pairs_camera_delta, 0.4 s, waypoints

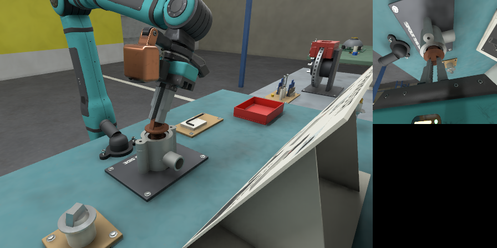R -63 -17 509, -30 95 5, 75 27 -60, 11. Camera 1165, 0 -91 -42

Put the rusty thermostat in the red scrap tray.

position x=+51 y=-64 z=+23 rotation rx=+0.6 ry=-17.5 rz=-8.4 grip=-11
